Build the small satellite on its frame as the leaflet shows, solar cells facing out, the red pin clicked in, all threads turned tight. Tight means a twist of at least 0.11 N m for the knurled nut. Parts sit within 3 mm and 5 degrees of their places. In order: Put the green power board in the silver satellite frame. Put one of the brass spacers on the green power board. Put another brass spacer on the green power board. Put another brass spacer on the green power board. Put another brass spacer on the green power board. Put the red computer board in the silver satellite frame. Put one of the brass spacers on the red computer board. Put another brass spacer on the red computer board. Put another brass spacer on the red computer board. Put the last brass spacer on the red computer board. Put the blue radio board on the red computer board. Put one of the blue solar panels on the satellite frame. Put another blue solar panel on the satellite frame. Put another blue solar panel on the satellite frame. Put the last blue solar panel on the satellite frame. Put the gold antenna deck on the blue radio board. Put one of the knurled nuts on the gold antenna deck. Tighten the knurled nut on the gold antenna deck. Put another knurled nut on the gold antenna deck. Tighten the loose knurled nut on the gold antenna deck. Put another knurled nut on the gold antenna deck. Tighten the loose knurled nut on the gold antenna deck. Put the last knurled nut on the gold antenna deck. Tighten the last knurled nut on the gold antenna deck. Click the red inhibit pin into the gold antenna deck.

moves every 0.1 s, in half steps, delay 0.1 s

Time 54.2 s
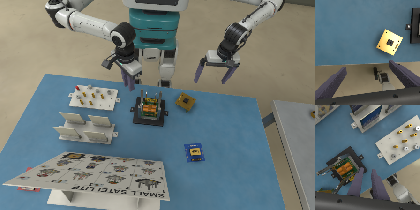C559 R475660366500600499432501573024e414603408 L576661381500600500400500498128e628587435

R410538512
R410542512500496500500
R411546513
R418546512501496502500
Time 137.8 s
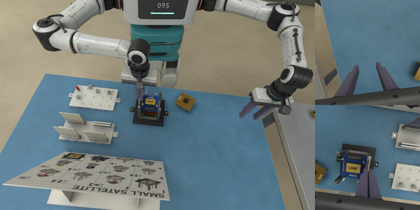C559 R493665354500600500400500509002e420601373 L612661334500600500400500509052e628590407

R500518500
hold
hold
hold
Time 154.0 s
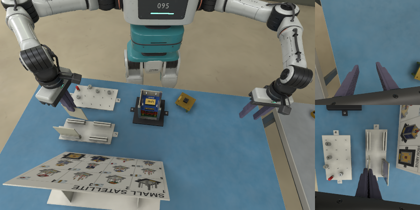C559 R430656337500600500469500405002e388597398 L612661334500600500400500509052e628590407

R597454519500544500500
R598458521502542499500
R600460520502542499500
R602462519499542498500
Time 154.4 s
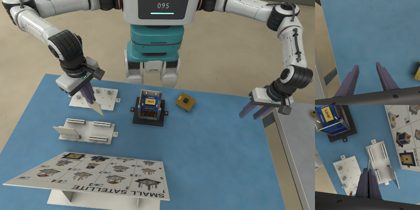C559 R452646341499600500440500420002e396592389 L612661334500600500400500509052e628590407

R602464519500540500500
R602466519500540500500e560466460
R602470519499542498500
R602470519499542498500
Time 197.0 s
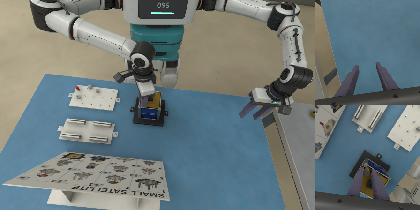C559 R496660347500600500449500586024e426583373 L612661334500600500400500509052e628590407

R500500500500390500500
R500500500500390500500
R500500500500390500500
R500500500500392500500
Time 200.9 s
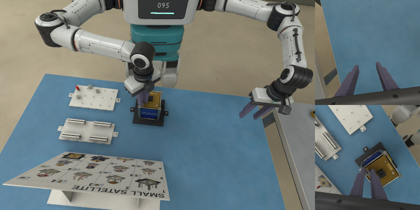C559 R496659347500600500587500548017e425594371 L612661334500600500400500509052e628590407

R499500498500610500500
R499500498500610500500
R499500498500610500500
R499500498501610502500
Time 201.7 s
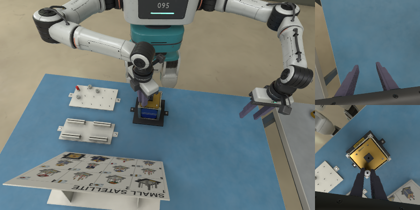C559 R496659347500600500541500409017e425590372 L612661334500600500400500509052e628590407

R497500499500608500500
R497500499500610500500
R497500499501610502500
R497500499501610502500e506484501
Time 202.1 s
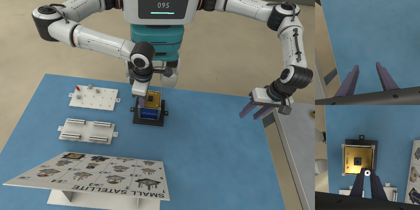C559 R496660347500600500461500408017e425590372 L612661334500600500400500509052e628590407

R497500499500610500500
R498500501500610500500
R498500501501610502500
R498500501501610502500
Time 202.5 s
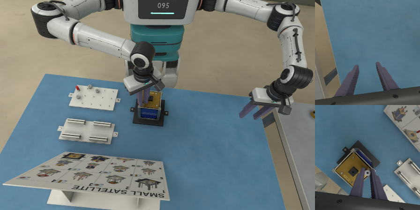C559 R496660347500600500406500466017e425587372 L612661334500600500400500509052e628590407

R498500501500610500500
R498500501500608500500
R498500501501608502500e504484502 L500500500
R498500501501610502500
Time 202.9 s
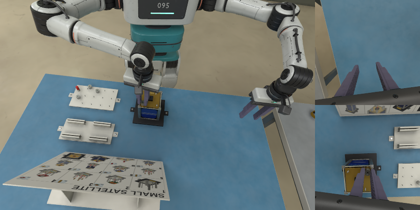C559 R496660347500600500411500545017e426585373 L612661334500600500400500509052e628590407

R498500501501610502500
R498500501501610502500
R498500501501610502500
R498500501500594500510
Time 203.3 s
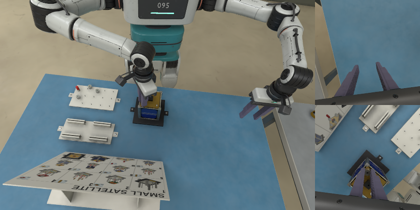C559 R496660347500600500473500596017e426582373 L612661334500600500400500509052e628590407

R498500501500518500506
R500500500501436502500e502502499
R500498500501398502500
R502498499500390500500
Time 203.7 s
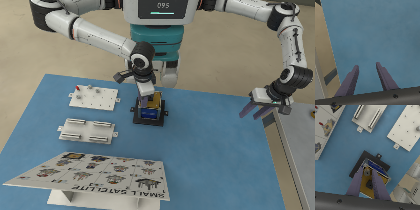C559 R496659347500600500450500587027e426582373 L612661334500600500400500509052e628590407

R500500500500390500500
R500502500500390500500
R500500500500390500500
R500500500500392500500e497506499
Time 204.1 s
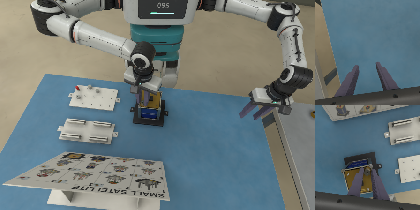C559 R496659347500600500402500522023e426586372 L612661334500600500400500509052e628590407

R500500500500392500500
R500500500500390500500
R500500500500390500500
R500500500502390499500
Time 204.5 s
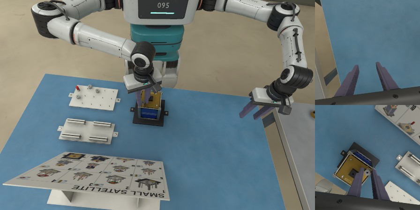C559 R496659347500600500418500443023e425588372 L612661334500600500400500509052e628590407

R500500500502390499500
R499500498500392500500e500502500
R500500500500392500500
R503500501500390500500
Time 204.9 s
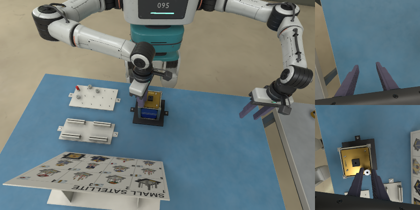C559 R496659347500600500485500401023e425589372 L612661334500600500400500509052e628590407

R500500500500390500500
R500500500500390500500
R500500500500390500500
R500500500500390500500
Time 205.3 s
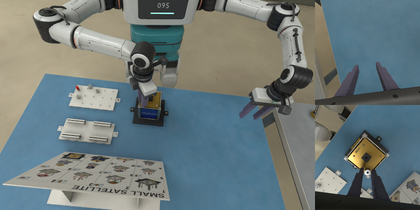C559 R496659347500600500563500422023e425592371 L612661334500600500400500509052e628590407

R500500500500392500500e500500500
R500500500502392499500
R500500500500390500500
R498500501500390500500
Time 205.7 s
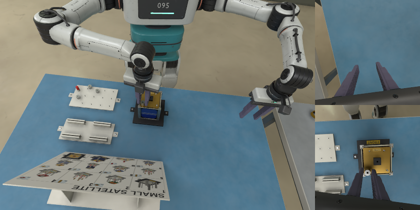C559 R496659347500600500600500493023e425593371 L612661334500600500400500509052e628590407

R500500500500390500500
R499502498500392500500
R500500500500392500500
R500500500500398500500e500498500
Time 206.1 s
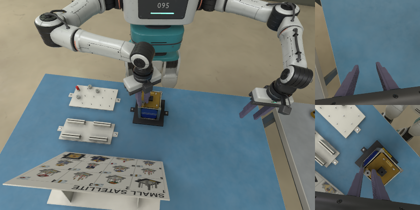C559 R496659347500600500573500568023e425595371 L612661334500600500400500509052e628590407

R500500500500436500500
R500500500498476501500
hold
R500500500500500500477
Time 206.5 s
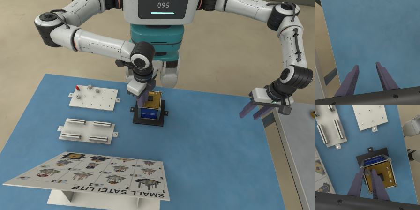C559 R496660347500600500550500586023e425594371 L612661334500600500400500509052e628590407

hold
hold
hold
hold
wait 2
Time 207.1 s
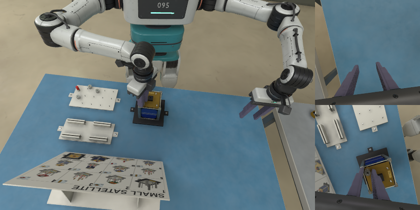C559 R496660347500600500551500586017e425594371 L612661334500600500400500509052e628590407

hold
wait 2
R500500500500546500500
R500500500500592500500
R500500500500608500500
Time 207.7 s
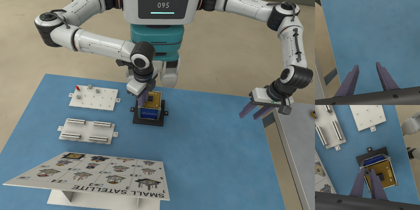C559 R496660347500600500569500572017e425594371 L612661334500600500400500509052e628590407

R499500498500608500500
R499500498500610500500
R499500498500610500500e503488501
R499500498500610500500
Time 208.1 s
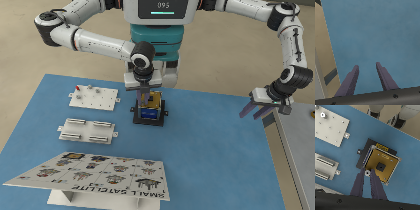C559 R496660347500600500600500499017e425593371 L612661334500600500400500509052e628590407

R499500498500610500500
R499500498500610500500
R497500499500610500500
R497500499500610500500
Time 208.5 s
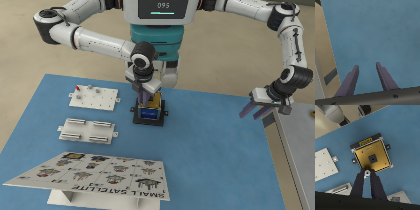C559 R496660347500600500567500426017e425592371 L612661334500600500400500509052e628590407

R497500499500608500500e501486502
R497500499500608500500
R497500499501610502500
R497500499501610502500
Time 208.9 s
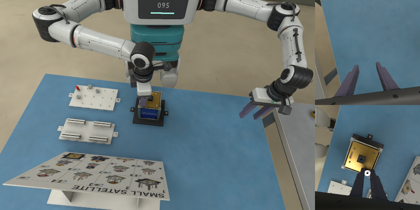C559 R496660347501600500492500400017e425590372 L612661334500600500400500509052e628590407

R497500499500610500500
R497500499500610500500
R498500501501610502500e504482502
R498500501501610502500
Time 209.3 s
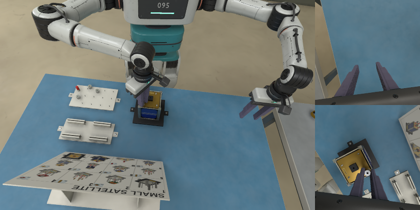C559 R496660346501600500421500439017e425588372 L612661334500600500400500509052e628590407

R498498501500610500500
R498498501500608500500
R498498501501608502500
R498498501501610502500
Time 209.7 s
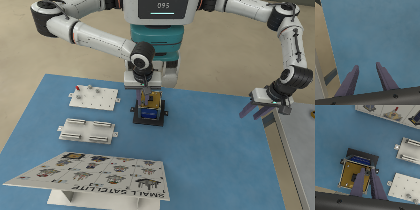C559 R496660346500600500401500516017e425586372 L612661334500600500400500509052e628590407

R498498501500610500500
R498498501500610500500
R498498501501610502500e507480503
R500498500501608502500
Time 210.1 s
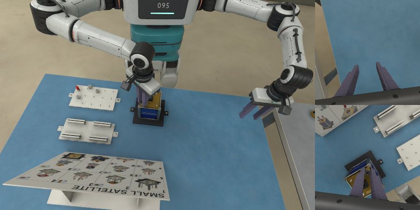C559 R496660347500600500445500583017e426583373 L612661334500600500400500509052e628590407

R500498500501594502510
R500498500500518500506
R500498500500436500500
R500498500500398500500
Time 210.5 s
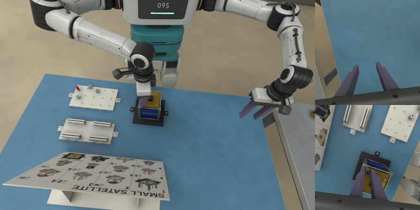C559 R496660347500600500477500597017e426582373 L612661334500600500400500509052e628590407

R500500500500392500500
R498502501500390500500
R500500500500390500500
R500500500500390500500e497506499
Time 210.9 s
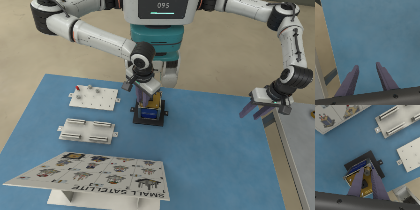C559 R496659347500600500414500550023e425586372 L612661334500600500400500509052e628590407

R500502500500390500500
R500500500500390500500
R500500500500390500500
R500500500500392500500
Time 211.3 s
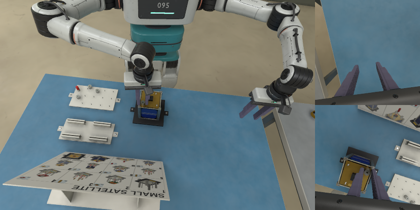C559 R496659347500600500404500470023e425588372 L612661334500600500400500509052e628590407

R500500500500392500500
R500500500499390498500e500502500
R500500500500390500500
R500500500500390500500
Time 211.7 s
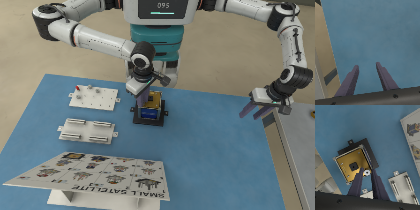C559 R496660347500600500457500410023e425589372 L612661334500600500400500509052e628590407

R500500500502390499500
R500500500502392499500
R500500500500392500500
R500500500500390500500
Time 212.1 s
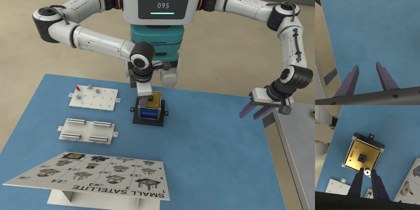C559 R496659347500600500536500407023e425592372 L612661334500600500400500509052e628590407

R500500500500390500500e502502499
R500500500500390500500
R500500500500390500500
R500500500500390500500
